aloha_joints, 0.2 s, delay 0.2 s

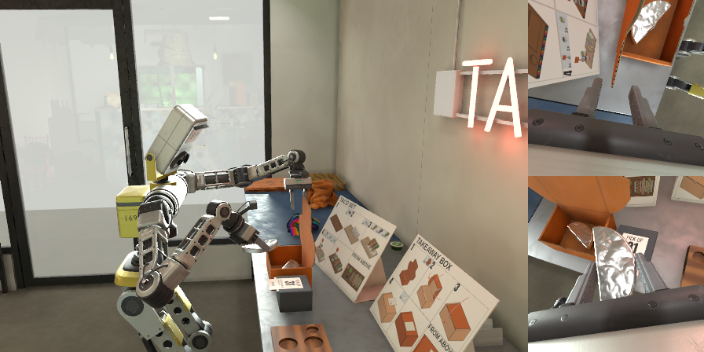R joints 11 61 16 135 -102 85 10, 403 -274 225, 62 36 -70, 50 -87 0, 55. L joints 89 16 -59 55 -99 105 -51, 577 107 237, 2 -23 -97, -100 -3 -2, 40. Torso joints 389. Base. Camera 367 -1575 757, 4 97 -22, 100 -4 -2
[1.552, 0.280, -1.021, 0.952, -1.735, 1.837, -0.889, 0.36, 0.200, 1.057, 0.274, 2.354, -1.784, 1.477, 0.171, 0.50, 0.389, 0.000, 0.000, 0.000]

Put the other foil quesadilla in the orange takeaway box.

[1.570, 0.245, -1.042, 0.874, -1.751, 1.841, -0.937, 0.36, 0.509, 0.849, -0.268, 2.189, -1.939, 1.384, -0.010, 0.47, 0.387, 0.000, 0.000, 0.000]
